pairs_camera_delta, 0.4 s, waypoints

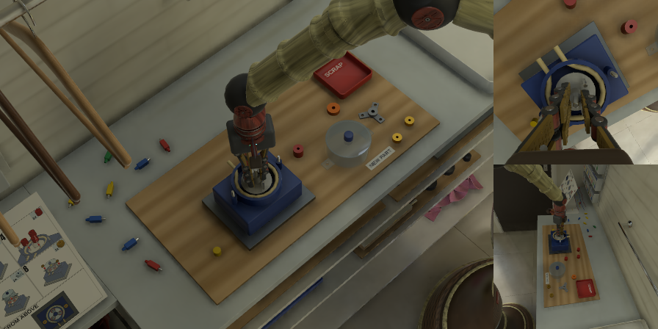R 20 20 1693, 7 54 84, 98 -18 3, 15. Camera 1563, -7 -54 -84

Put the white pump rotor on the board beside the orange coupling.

position x=-2 y=-34 z=-46 rotation rx=+0.0 ry=+0.0 rz=+0.0 grip=-6
